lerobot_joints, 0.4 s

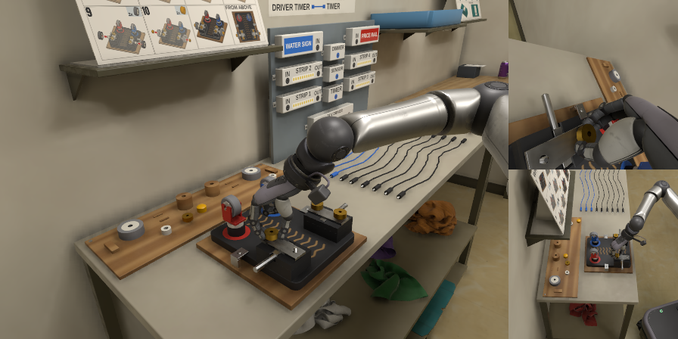R joints 148 78 35 129 -105 -59 47, 447 -223 75, -2 0 -100, 99 10 -2, 18, tips 12 24 104, 20 55 105, 5 55 105, -8 35 48. Torso joints 704. Base. Camera 247 249 426, 40 -82 -40, -91 -42 -5
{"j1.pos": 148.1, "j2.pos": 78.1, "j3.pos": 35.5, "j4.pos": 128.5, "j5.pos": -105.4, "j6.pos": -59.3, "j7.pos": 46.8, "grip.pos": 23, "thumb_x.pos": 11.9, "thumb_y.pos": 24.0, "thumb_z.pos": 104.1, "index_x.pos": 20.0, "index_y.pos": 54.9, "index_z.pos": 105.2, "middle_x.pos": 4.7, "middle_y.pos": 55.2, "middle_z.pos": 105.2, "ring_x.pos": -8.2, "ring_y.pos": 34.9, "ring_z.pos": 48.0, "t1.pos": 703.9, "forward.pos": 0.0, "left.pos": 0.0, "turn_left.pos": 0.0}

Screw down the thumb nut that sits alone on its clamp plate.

{"j1.pos": 139.3, "j2.pos": 51.1, "j3.pos": 40.9, "j4.pos": 124.5, "j5.pos": -102.8, "j6.pos": -86.0, "j7.pos": 120.4, "grip.pos": 4, "thumb_x.pos": 12.9, "thumb_y.pos": 35.1, "thumb_z.pos": 101.1, "index_x.pos": 18.8, "index_y.pos": 48.5, "index_z.pos": 103.4, "middle_x.pos": 4.5, "middle_y.pos": 47.6, "middle_z.pos": 102.4, "ring_x.pos": -8.2, "ring_y.pos": 35.8, "ring_z.pos": 47.0, "t1.pos": 704.0, "forward.pos": 0.0, "left.pos": 0.0, "turn_left.pos": 0.0}
